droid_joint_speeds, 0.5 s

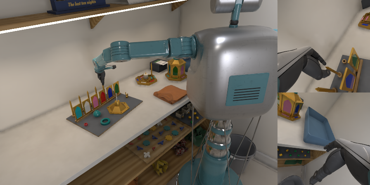R joints 10 25 -5 139 18 -101 23, 399 -253 142, 0 0 -100, 100 0 0, 96, tips 15 -12 123, 21 106 124, 4 106 125. L joints 67 100 -90 77 114 -24 -17, 358 700 132, 4 2 -100, -95 -31 -5, 10, tips 15 -30 124, 15 -65 125, 6 -44 74. Torso joints 349. Base. Camera -878 512 733, 87 -4 -50, -8 -100 -6

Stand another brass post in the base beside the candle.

[0.00, 0.00, 0.00, 0.00, 0.00, 0.00, 0.00, 0.00, 0.000, 0.000, 0.000, 0.000, 0.000, 0.000, 0.000, 0.000, 0.000, 0.00, -0.06, -0.11, -0.06, 0.14, 0.09, -0.12, 0.90, 0.000, 0.000, 0.000, 0.000, 0.000, 0.000, 0.000, 0.000, 0.000, 0.000, 0.000, 0.000, 0.000]
